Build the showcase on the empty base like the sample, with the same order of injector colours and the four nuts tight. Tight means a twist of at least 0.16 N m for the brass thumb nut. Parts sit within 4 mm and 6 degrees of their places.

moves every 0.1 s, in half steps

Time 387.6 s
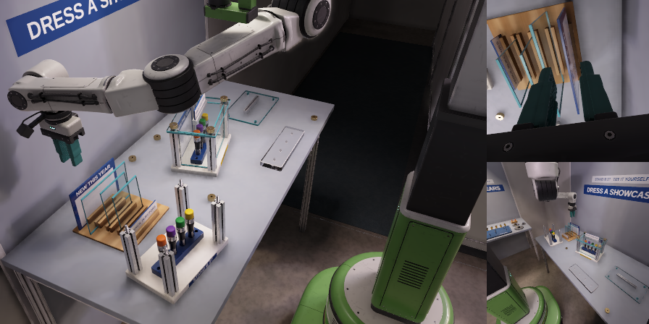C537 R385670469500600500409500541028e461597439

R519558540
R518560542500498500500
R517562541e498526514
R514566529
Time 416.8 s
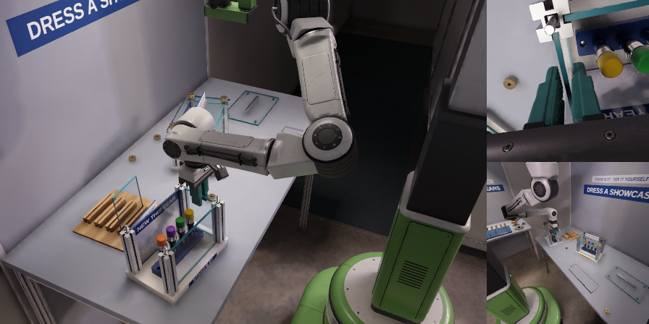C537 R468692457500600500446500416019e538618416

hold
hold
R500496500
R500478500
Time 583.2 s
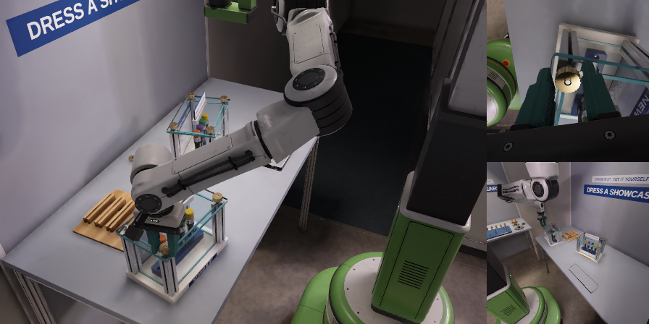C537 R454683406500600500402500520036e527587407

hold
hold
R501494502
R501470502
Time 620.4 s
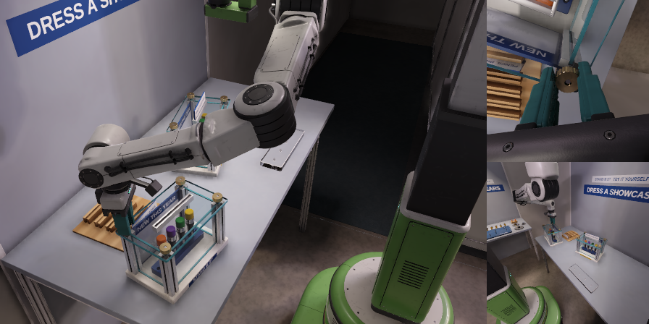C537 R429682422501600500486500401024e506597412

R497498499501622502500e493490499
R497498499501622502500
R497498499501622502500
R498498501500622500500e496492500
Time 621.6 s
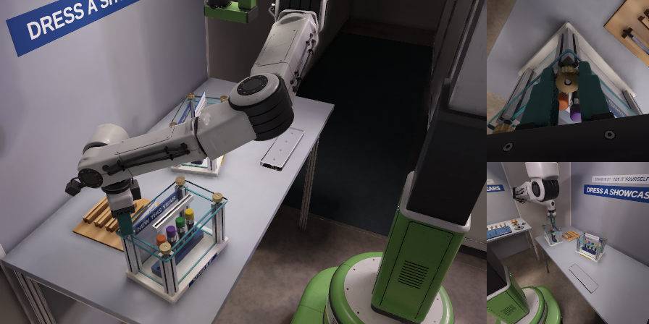C537 R428682422500600500469500595024e504593411

R500498500500578500500
hold
R500498500500506500500
hold
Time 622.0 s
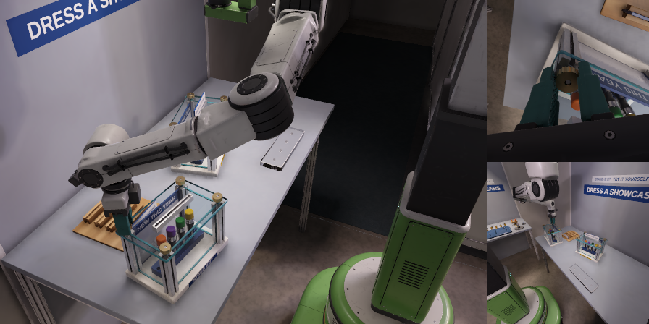C537 R428682422500600500493500600024e504593411

hold
R500498500500500500510
R500498500500500500508
hold
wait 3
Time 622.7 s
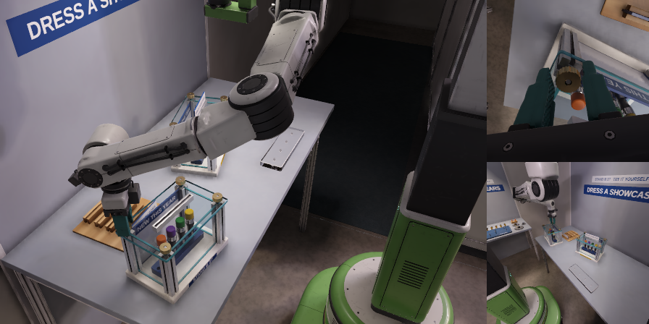C537 R428682422500600500493500600032e504593411

R502500499500494500500
R502500499500454500500
R501500502500408500500e500500500
R501500502500384500500
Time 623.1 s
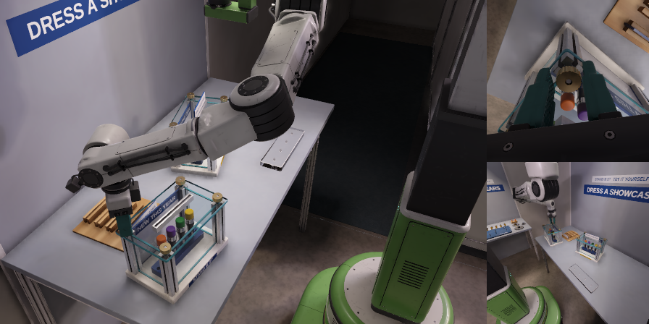C537 R428682422500600500460500592032e504593411

R500498500500380500500e500502500
R500500500500378500500
R500500500500378500500e503506501
R500500500500378500500
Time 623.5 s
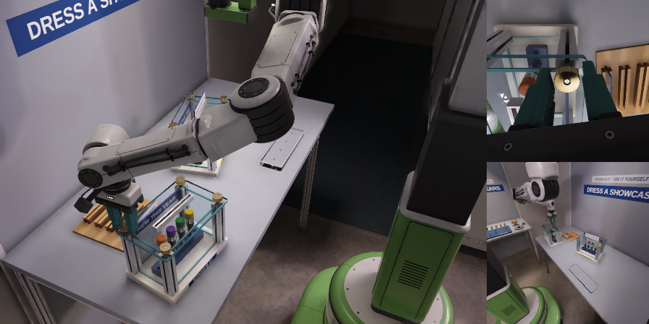C537 R428682422500600500404500527032e504594411

R500498500500378500500e500500500
R500500500500378500500
R500498500500378500500
R500498500500378500500e503508501
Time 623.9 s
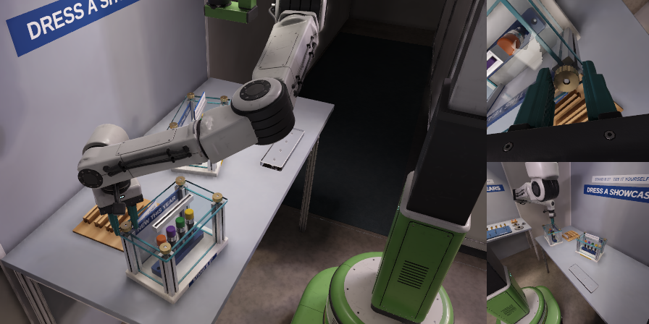C537 R428682422500600500419500441032e505596411

R501500502500378500500
R501500502500378500500e503508501
R500500500500378500500
R500498500500378500500e503506501
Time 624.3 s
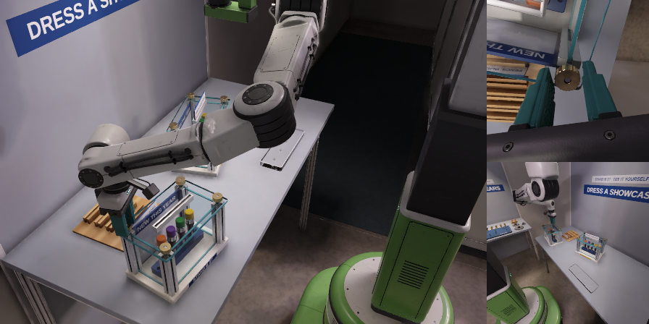C537 R428682422500600500495500400032e506598412

R500500500500378500500
R500500500500378500500e503506501
R502500499500378500500
R502498499500378500500
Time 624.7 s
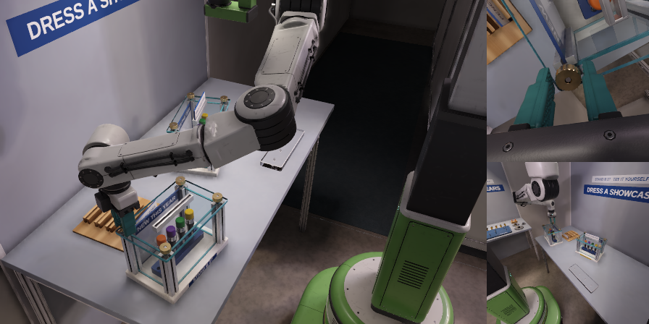C537 R428682422500600500575500434032e506599412

R501500502500378500500e501512502
R500500500500378500500
R500500500500378500500e505510502
R500498500500378500500
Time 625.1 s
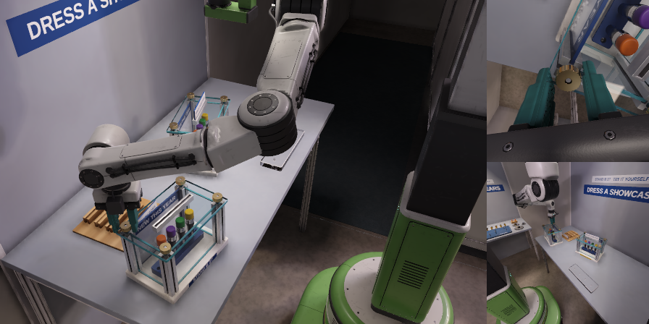C537 R428682422500600500598500518032e507602412

R500498500500378500500e504514503
R501500502500378500500
R501500502500384500500e502514504
R500500500500424500500
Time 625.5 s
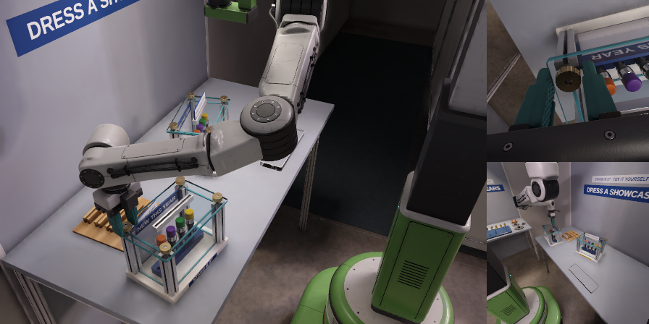C537 R428682422500600500549500587032e508605413

R500500500500470500500
hold
R500498500
R500498500500500500468
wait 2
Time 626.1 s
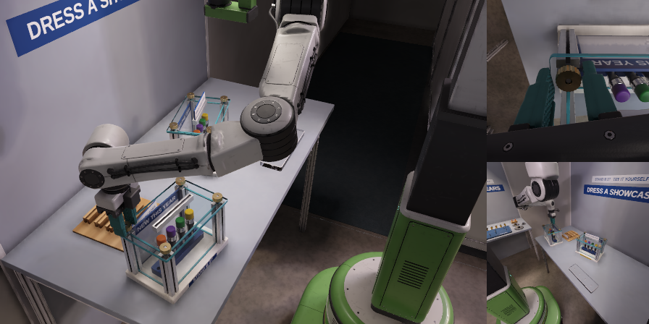C537 R428682422501600500536500593032e508606413

hold
hold
hold
R500500500498506501500
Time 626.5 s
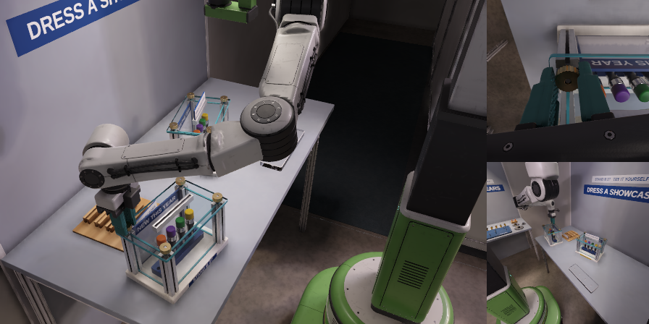C537 R428682422501600500537500593024e508606413

R500500500498546501500
R500500500500592500500e498486496
R499500498500616500500
R499500498500622500500e496480495
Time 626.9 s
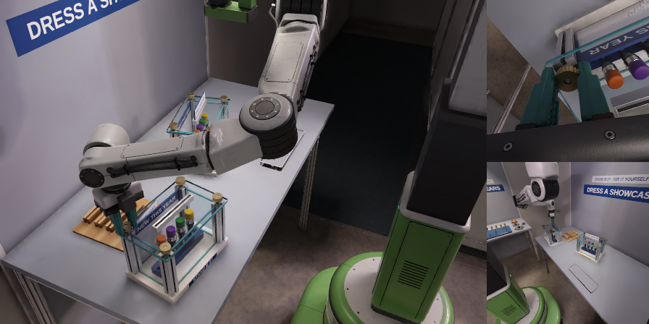C537 R428682422500600500580500560024e508604413

R499500498500622500500
R499500498500622500500
R499500498500622500500e495486498
R499500498500622500500
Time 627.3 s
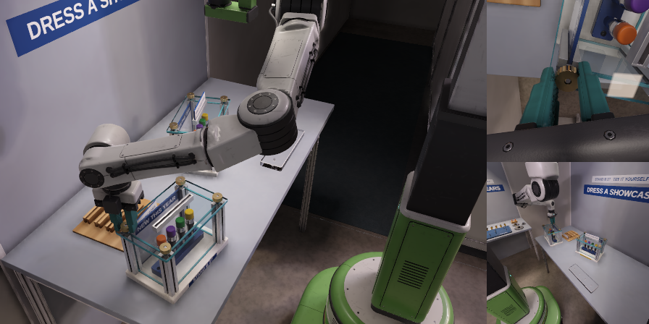C537 R428682422500600500597500474024e507601412

R499500498500622500500e496484497
R497500499500622500500
R500500500500490500500
hold
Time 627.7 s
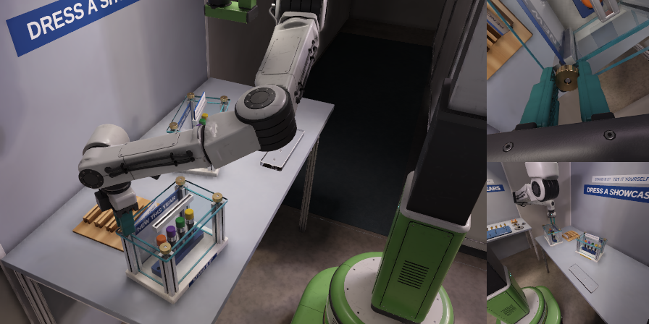C537 R428682422500600500567500426024e506600412

hold
hold
hold
R500500500500518500500e497492499
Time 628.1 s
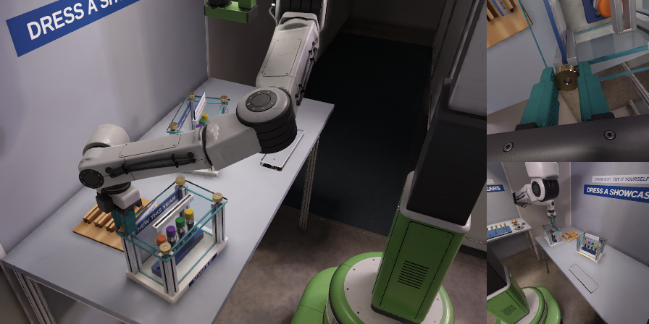C537 R428682422500600500579500438024e507600412

R500500500500538500500
R500500500500548500500
R501500502500546500500
R501500502500530500500
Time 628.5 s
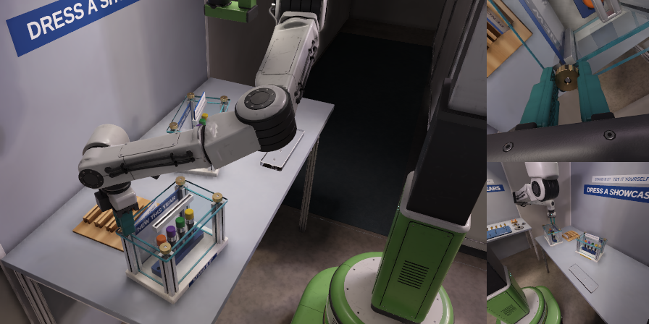C537 R428682422500600500557500418024e506599412

hold
hold
hold
R500500500500516500500
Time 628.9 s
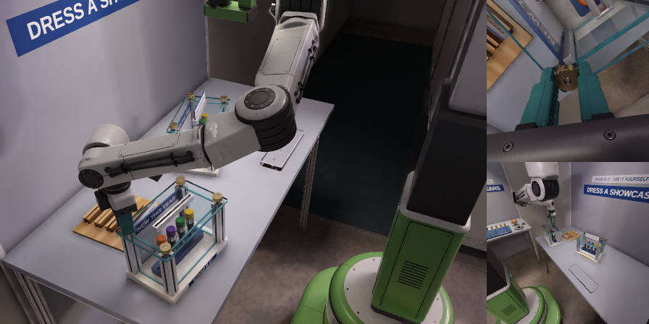C537 R428682422500600500552500415024e506599412

R500500500500532500500
R500500500500526500500
Re499492498
hold
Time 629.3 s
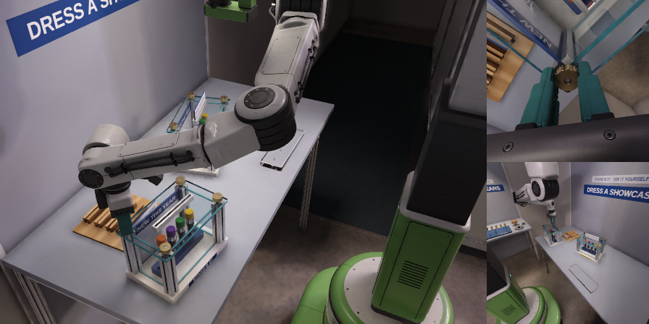C537 R428682422500600500538500408024e506599412

hold
R501500502500544500500
R501500502500588500500
R501500502500606500500e497490499
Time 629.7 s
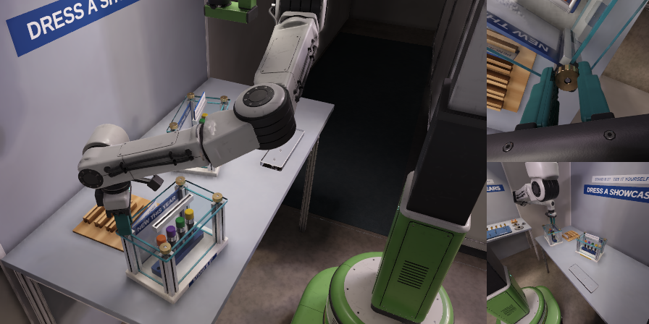C537 R428682422500600500508500400025e506598412

R502500499500608500500
R500500500500474500500
hold
hold
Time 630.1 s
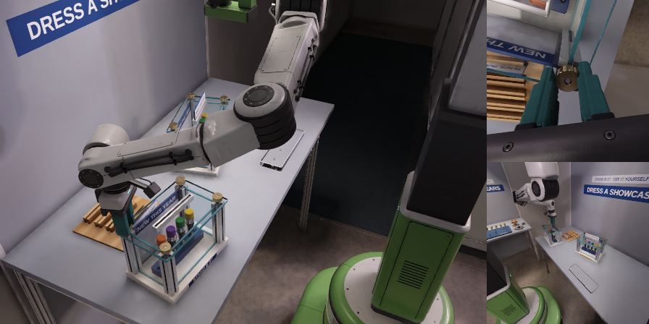C537 R428682422501600500496500400024e506598412

hold
hold
R500500500500520500500
R500500500500540500500
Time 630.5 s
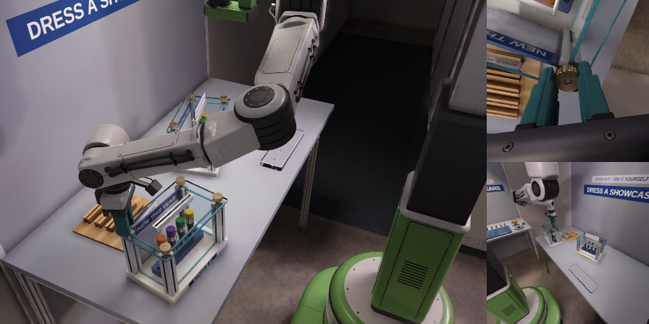C537 R428682422501600500495500400024e506598412

R500500500500548500500e497494499
R500500500500546500500
R500500500500530500500
hold
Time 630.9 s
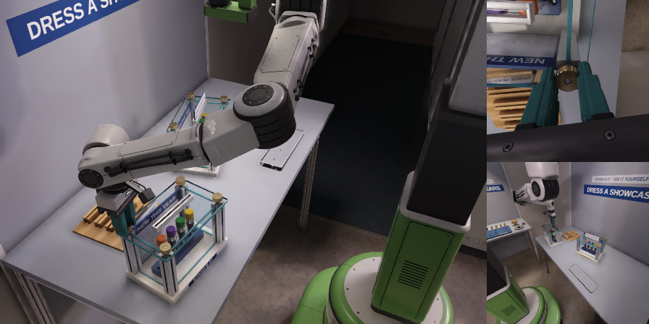C537 R428682422501600500466500406024e506598412

hold
hold
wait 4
R500500500500518500500
R500500500500534500500
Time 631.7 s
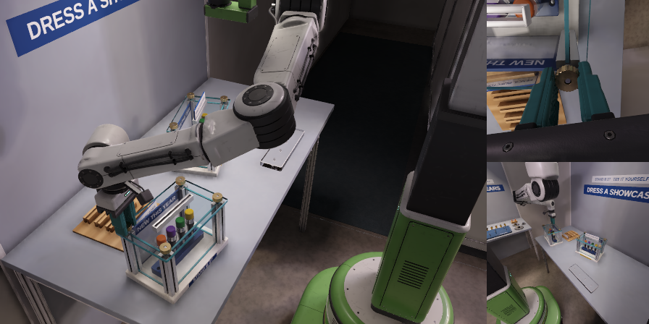C537 R428682422501600500458500409025e506598412

R500500500500526500500
R500500500500512500500
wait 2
R500500500500502500510
hold
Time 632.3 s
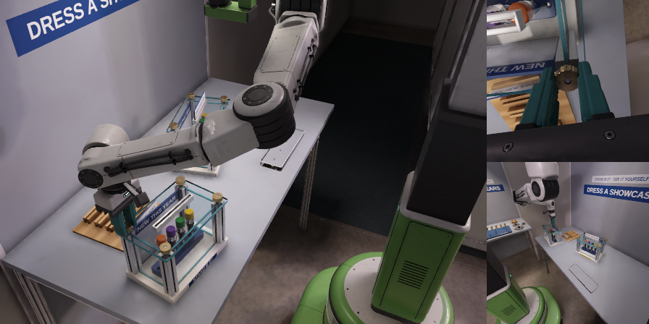C537 R428682422501600500452500413024e505598412

hold
hold
hold
hold
R501496502
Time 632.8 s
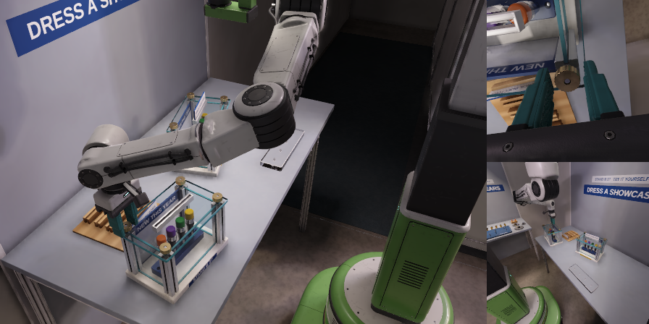C537 R428683422501600500451500413034e505598412

R501474502e502476495
R500452504500504500500
R498450519500524500500
R496464538500546500500
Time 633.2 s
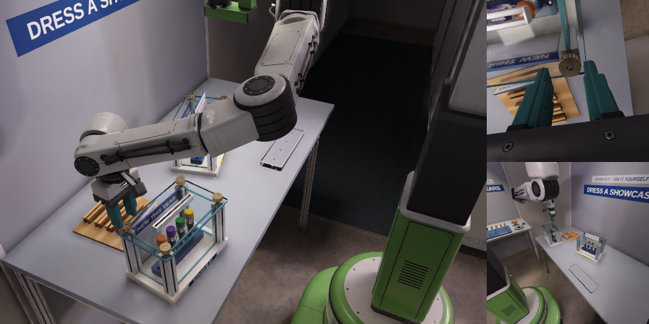C537 R428675424501600500445500417034e506592411

R495486549500558500500
R494504552500562500500
R494514552500562500500e477500507
R494514552500560500500e477500507
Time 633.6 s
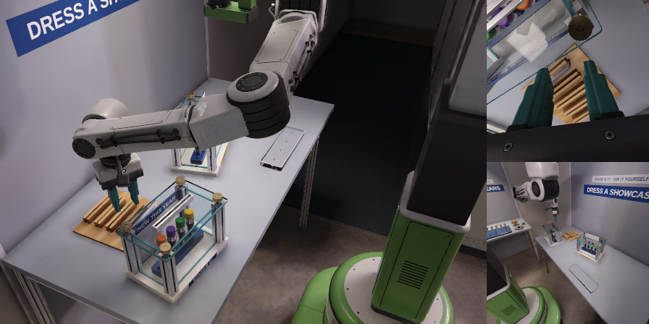C537 R427675435501600500414500449034e502592412

R494514552501560502500e479506508
R496516551502562499500e476506509
R494518552500562500500e472508511
R493524554500562500500e470510512
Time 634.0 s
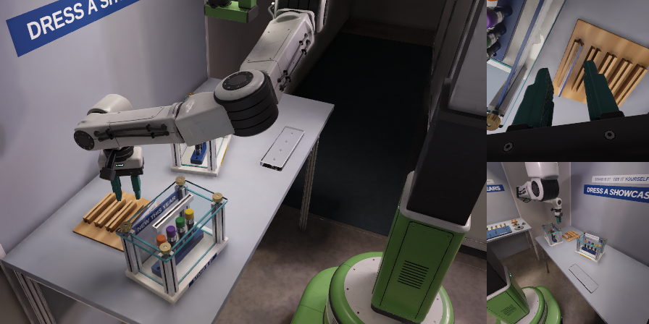C537 R426678446500600500400500492034e497593414

R495532554501560502500e471514514
R495538549500558500500
R495542540500548500500
R497542530500536500500
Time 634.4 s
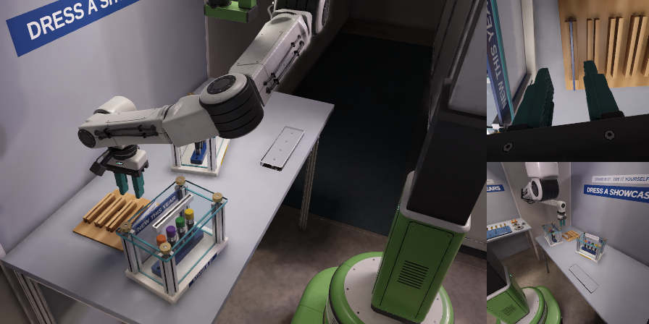C537 R424686456500600500406500533034e490597417

R499526516501520502500
hold
hold
hold
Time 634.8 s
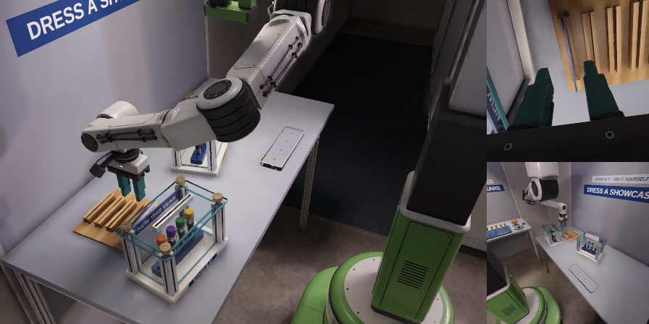C537 R424689458500600500409500541034e489599418

R506522513500500500493
R513546527
R515564537
R515568535500498500500e485540520
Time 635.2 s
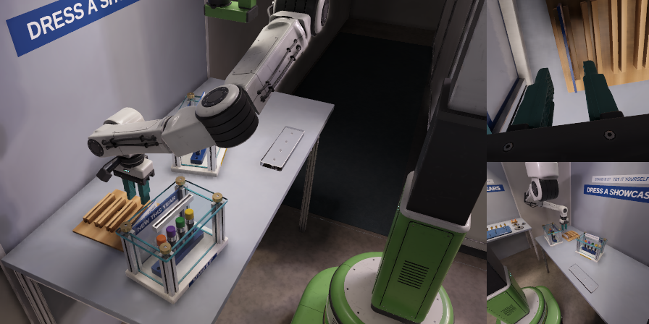C537 R426698463500600500409500541029e488604420

R514574529
R510576520
R505566511
R502548504
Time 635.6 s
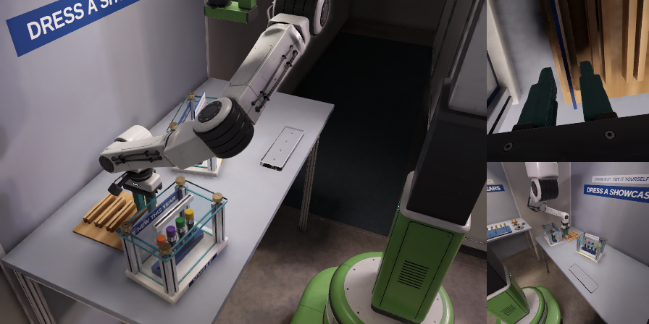C537 R428713467500600500409500541027e486614425

R500526500
hold
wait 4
R500498500
hold
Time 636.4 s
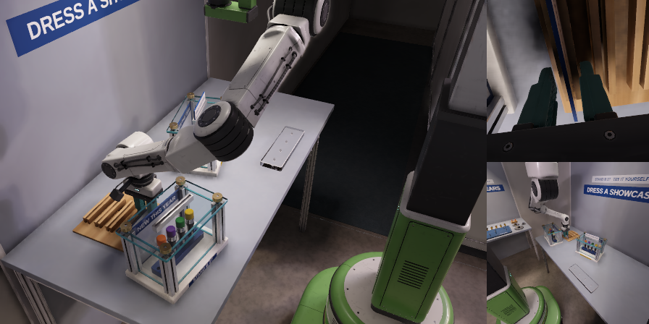C537 R428717467500600500409500541027e486616426

hold
hold
R500498500500500500472
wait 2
R500500500
hold
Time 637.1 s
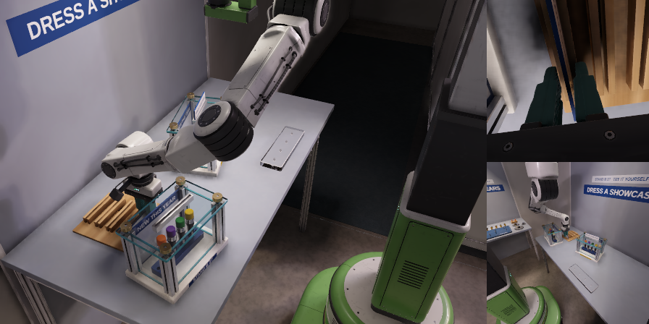C537 R428717467500600500409500541013e486616426

hold
hold
hold
R500484500
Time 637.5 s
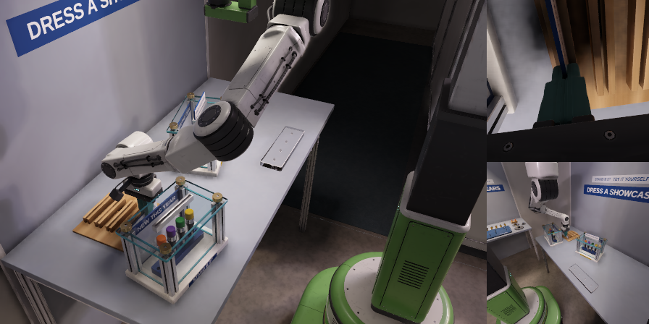C537 R428716467500600500409500541003e486616426

R500456500
R502428499
R504408498e501440475
R506396490
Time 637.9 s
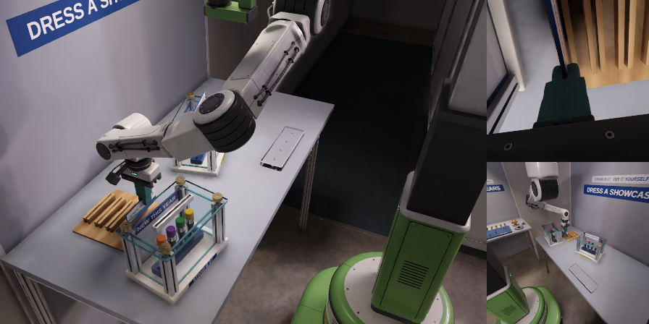C537 R428700467499600500409499541003e487607422

R516396479499502498500
R525400468499504498500
R528402462499506498500
R534410455502506499500
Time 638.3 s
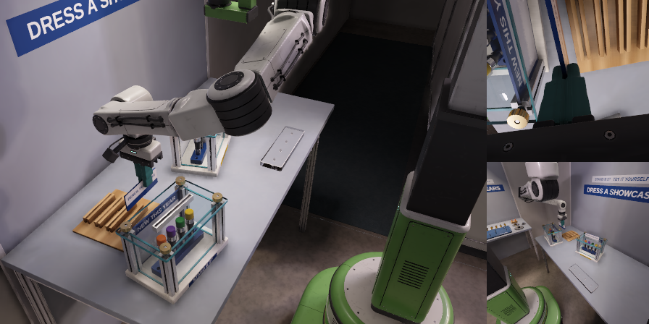C537 R434679460500600499410500544003e494593415

R542422444502506499500e566440471
R549436432500508500500e579440471
R557450424500510500500
R560466422499510498500
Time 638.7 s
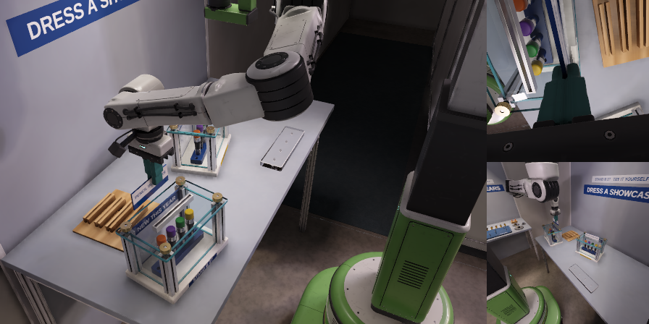C537 R445666445500600500413500549003e511581408

R559480420499510498500
R549504436500508500500
R528530462500504500500
R509536487e503516501
